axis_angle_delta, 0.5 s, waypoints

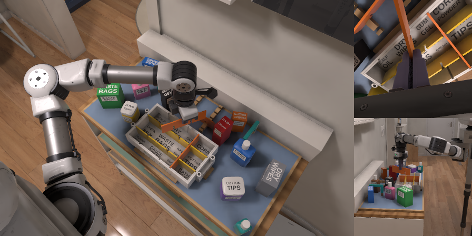R 662 25 147, 0 1 -100, -49 -87 -1, 3. Base. Camera 319 -255 908, 38 34 -86, 64 -77 -3

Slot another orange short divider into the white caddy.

position: -6.0 -0.6 -2.6; rotation: -0.01 0.00 1.00 29.2; gripper: 0.0
base: 0.0 0.0 0.0
